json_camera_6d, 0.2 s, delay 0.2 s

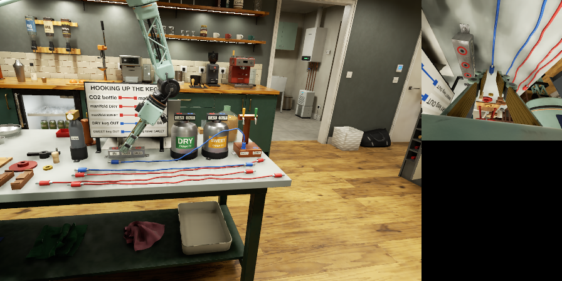R -388 27 1113, -60 78 16, 19 33 -92, 31. Camera 497, 5 -94 -33
{"arm": {"position": [-0.388, 0.027, 1.113], "rotation": [0.776, 0.525, 0.348, 0.189, 0.333, -0.924], "gripper": 0.031}}

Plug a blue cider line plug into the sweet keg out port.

{"arm": {"position": [-0.426, 0.076, 1.122], "rotation": [0.773, 0.522, 0.361, 0.206, 0.331, -0.921], "gripper": 0.030}}
